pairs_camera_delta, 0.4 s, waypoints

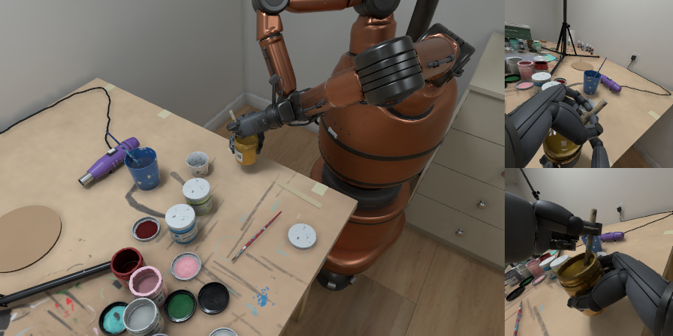R -18 -54 1004, -18 89 -41, -98 -14 11, 57, tips 13 4 104, 17 73 105, 3 75 105, -11 76 102. L -52 -125 979, -57 -8 82, 71 -55 44, 4, tips 15 -25 91, 16 -47 91, 5 -37 56, -9 -35 50. Camera 784, 0 -68 -74

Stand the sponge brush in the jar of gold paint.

R: position x=+0 y=-1 z=+0 grip=-15 thumb thumb_x=+3 thumb_y=+43 thumb_z=-11 index index_x=+0 index_y=-24 index_z=-3 middle middle_x=+1 middle_y=-16 middle_z=-2 ring ring_x=+1 ring_y=-7 ring_z=+0 | L: position x=+0 y=+0 z=+0 grip=+17 thumb thumb_x=-2 thumb_y=+10 thumb_z=+1 index index_x=-2 index_y=-16 index_z=+0 middle middle_x=+0 middle_y=+0 middle_z=+6 ring ring_x=+0 ring_y=+1 ring_z=+4
